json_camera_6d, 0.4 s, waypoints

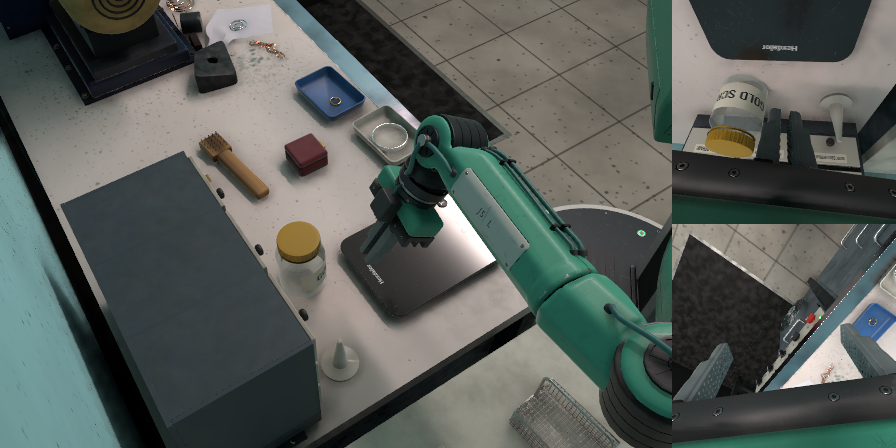R 176 -573 1163, 2 60 80, -22 78 -58, 110. L 52 40 947, -45 67 59, 36 74 -57, 8. Camera 893, -2 -60 -80
{"right": {"position": [0.176, -0.573, 1.163], "rotation": [0.975, 0.164, -0.148, -0.220, 0.783, -0.582], "gripper": 0.110}, "left": {"position": [0.052, 0.040, 0.947], "rotation": [0.820, 0.039, 0.571, 0.360, 0.741, -0.567], "gripper": 0.008}}

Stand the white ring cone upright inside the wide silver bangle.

{"right": {"position": [0.176, -0.573, 1.163], "rotation": [0.975, 0.164, -0.148, -0.220, 0.783, -0.582], "gripper": 0.110}, "left": {"position": [0.038, 0.090, 0.915], "rotation": [0.869, -0.044, 0.492, 0.359, 0.740, -0.569], "gripper": 0.046}}
